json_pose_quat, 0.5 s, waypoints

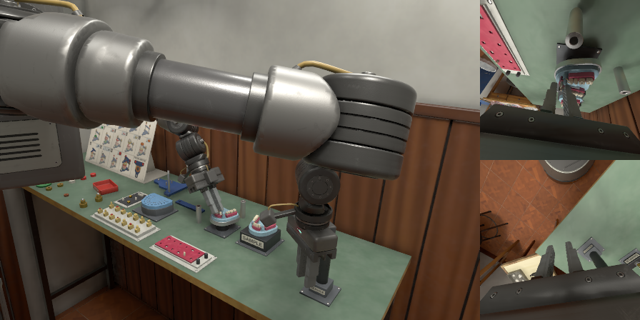R 503 -268 138, 0 1 -100, 15 99 1, 23. L 497 166 80, 19 -55 -81, 95 33 0, 14. Base. Camera 115 -726 587, 43 84 -34, 89 -45 2
{"right": {"position": [0.503, -0.268, 0.138], "rotation": [0.000, 0.075, 0.997, 0.003], "gripper": 0.023}, "left": {"position": [0.497, 0.166, 0.080], "rotation": [0.250, 0.552, 0.775, -0.179], "gripper": 0.014}, "base": [0.000, 0.000, 0.000]}

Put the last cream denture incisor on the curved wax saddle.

{"left": {"position": [0.495, 0.165, 0.093], "gripper": 0.010}, "base": [0.000, 0.000, -0.001]}
